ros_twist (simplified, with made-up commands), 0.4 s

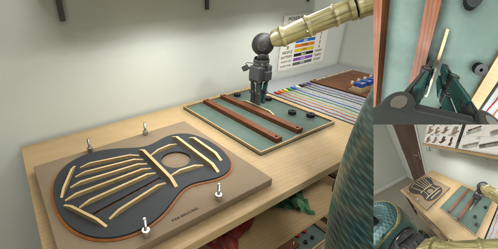R 695 -439 50, 0 0 -100, -18 -98 0, 16. Base. Camera 63 554 501, 66 -60 -45, -68 -73 -2

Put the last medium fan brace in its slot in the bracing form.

twist: {linear: {x: 0.001, y: 0.003, z: -0.043}, angular: {x: 0.00, y: 0.00, z: 0.00}}
gripper: {position: 0.016}
cmd_vel: {linear: {x: 0.000, y: 0.000}, angular: {z: 0.000}}
